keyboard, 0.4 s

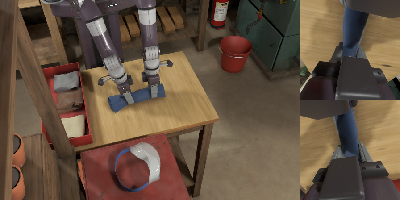R -125 1052 988, 24 97 2, 24 -4 -97, 51. L -16 1045 1014, 1 100 -5, -23 6 97, 43. Base. Camera 1874, -2 74 68, 100 3 0

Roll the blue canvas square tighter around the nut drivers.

R> f1 x3 L> r1 x6
